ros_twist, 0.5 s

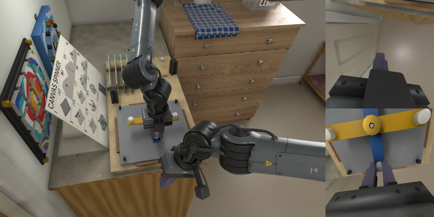R 279 46 908, 0 0 -100, -100 0 0, 19. L 294 250 966, 38 0 -93, -93 0 -38, 0. Base. Camera 373 506 1572, -16 -65 -74, -98 19 4

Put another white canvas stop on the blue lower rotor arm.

right_twist: {linear: {x: -0.001, y: 0.000, z: -0.003}, angular: {x: 0.00, y: 0.00, z: 0.00}}
right_gripper: {position: 0.000}
left_twist: {linear: {x: 0.000, y: 0.000, z: 0.000}, angular: {x: 0.00, y: 0.00, z: 0.00}}
left_gripper: {position: 0.000}
cmd_vel: {linear: {x: 0.000, y: 0.000}, angular: {z: 0.000}}
